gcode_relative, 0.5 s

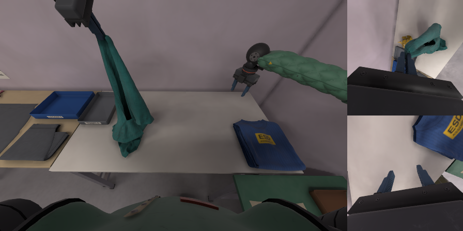R 696 -380 302, 0 0 -100, -83 -56 0, 60. L 600 246 610, 49 0 -87, -87 1 -49, 4. Base. Head 0 49. Camera 140 -1 724, 66 0 -76, 0 -100 0

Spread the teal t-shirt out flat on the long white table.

T1 G91 G1 X-0.2 Y-0.4 Z0.0
T2 G91 G1 X19.5 Y-41.3 Z88.7 A0.4 B-7.2 C0.0 S0.0
